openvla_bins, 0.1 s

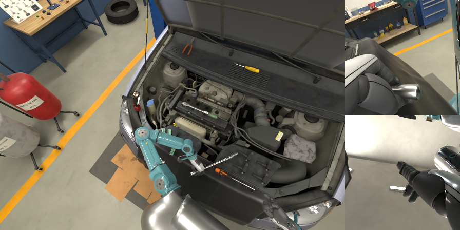R 421 328 599, -1 -86 -51, -97 -11 20, 0, tips 65 96 80, 23 80 105, 5 84 111. L 152 389 1065, -10 76 64, -84 -41 36, 0, tips 12 -49 121, 21 -43 123, 5 -52 125. Base. Camera 2006, -7 -48 -88

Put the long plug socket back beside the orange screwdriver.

128 128 128 128 128 128 0 128 128 128 128 128 128 128 128 128 128 130 130 128 128 128 0 128 128 128 128 128 128 128 128 128 128 128 128
